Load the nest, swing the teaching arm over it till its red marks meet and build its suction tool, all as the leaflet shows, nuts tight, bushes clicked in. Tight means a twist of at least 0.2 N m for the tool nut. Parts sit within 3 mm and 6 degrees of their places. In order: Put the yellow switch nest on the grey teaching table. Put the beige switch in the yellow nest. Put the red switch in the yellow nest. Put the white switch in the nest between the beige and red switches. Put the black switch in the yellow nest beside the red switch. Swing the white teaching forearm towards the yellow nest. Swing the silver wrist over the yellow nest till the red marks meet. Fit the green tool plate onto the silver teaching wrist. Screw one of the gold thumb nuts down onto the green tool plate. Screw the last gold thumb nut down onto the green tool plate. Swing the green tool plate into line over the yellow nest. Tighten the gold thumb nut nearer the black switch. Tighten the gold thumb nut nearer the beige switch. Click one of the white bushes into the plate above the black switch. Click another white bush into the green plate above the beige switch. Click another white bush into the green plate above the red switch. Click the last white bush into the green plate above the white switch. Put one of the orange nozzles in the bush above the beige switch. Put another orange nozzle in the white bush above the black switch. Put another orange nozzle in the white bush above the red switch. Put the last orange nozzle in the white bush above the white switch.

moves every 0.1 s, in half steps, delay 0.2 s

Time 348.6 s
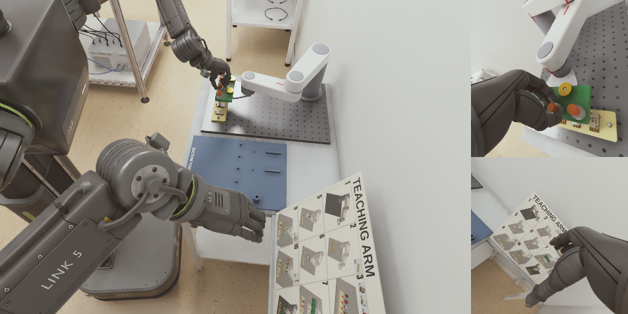C555 R497616297500600500600500506081t513490603i518589604m503590605r489590602l476588586e423585241 L489673442500600499418500442021t513477604i521445605m505443605r492465549l482467544e433596487

R496498501499500499500 L499460499r500500502
L498456486503506500500
R493498501 L495462472500514500500t500503500i500497500m500498500r500500502l500500501
L493466446500528500500t500508500i500492500m500492500
L490464426500538500500t500513500i500487500m500487500r500500502e524480485
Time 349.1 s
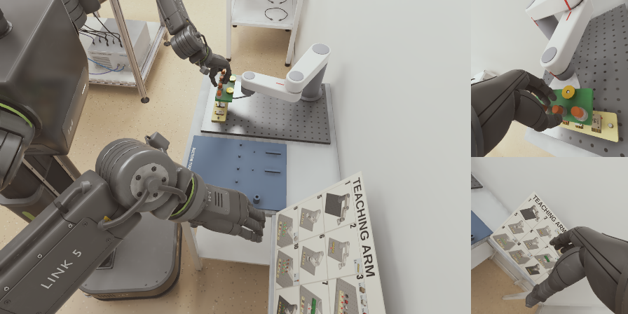C555 R497615297500600500600500506081t513490603i518589604m503590605r489590602l476588586e423585241 L489669442500600500418500443022t513478604i520444605m505443605r492466553l482467549e432594487

L488458404500550500500t500511500i500489500m500489500e536474477
L486452386500558500500i500493500e545472469
L486450378500562500500e550466463
L485450377500562500500
L486454389499556501500t500501500
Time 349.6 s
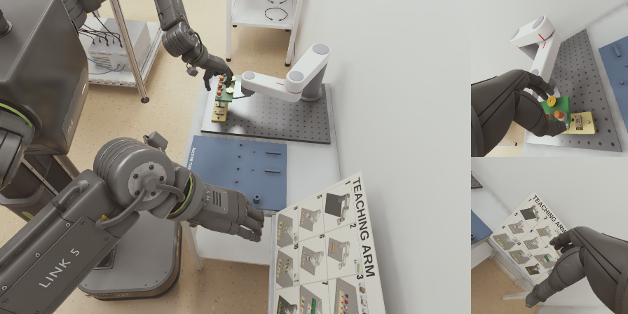C555 R497615297500600500600500506081t513490603i518589604m503590605r489590602l476588586e422585241 L488662429500600501407500463046t512490604i520431605m505431605r492466555l482467550e437590484

L485460406499548501500
L489468430497536500500
L491478450497526500500
L495488472
L496492487500508500500
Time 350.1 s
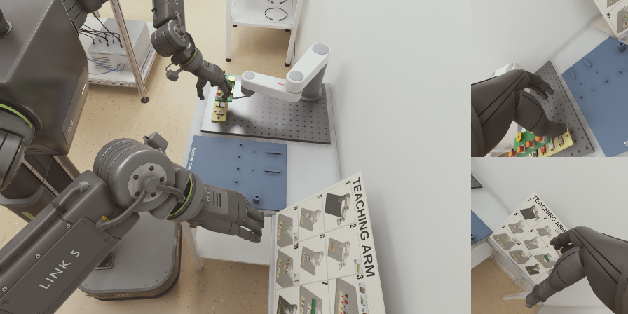C555 R497616297500600500600500506081t513490603i518589604m503590605r489590602l476588586e422585241 L486653407500600501400500501050t512492604i520430605m505430605r492466556l482467550e446585477

hold
L497498500
hold
hold
hold
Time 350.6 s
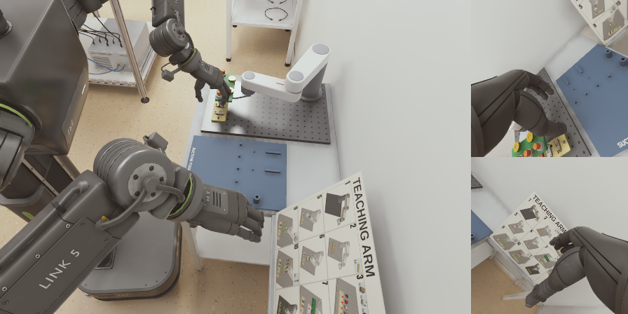C555 R497615297500600500600500506081t513490603i518589604m503590605r489590602l476588586e422585241 L485651402500600501400500510050t512492604i520430605m505430605r492466556l482467550e448584475

hold
hold
hold
hold
hold
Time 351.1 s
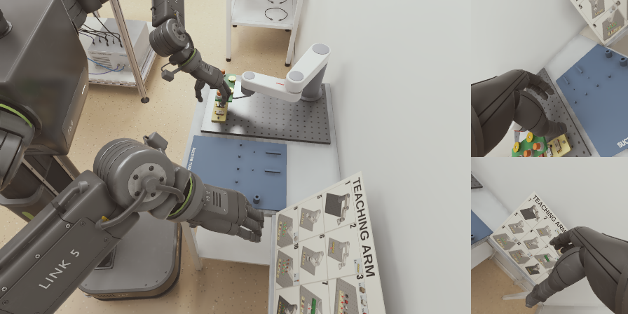C555 R497615297500600500600500506081t513490603i518589604m503590605r489590602l476588586e422585241 L485651402500600501400500510050t512492604i520430605m505430605r492466556l482467550e448584475

hold
hold
hold
hold
hold
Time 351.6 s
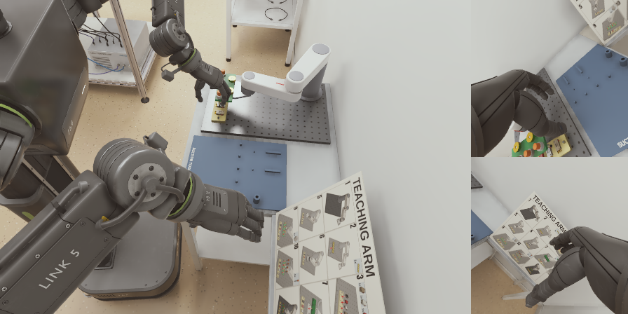C555 R497615297500600500600500506081t513490603i518589604m503590605r489590602l476588586e422585241 L485651402500600501400500510050t512492604i520430605m505430605r492466556l482467550e448584475

done
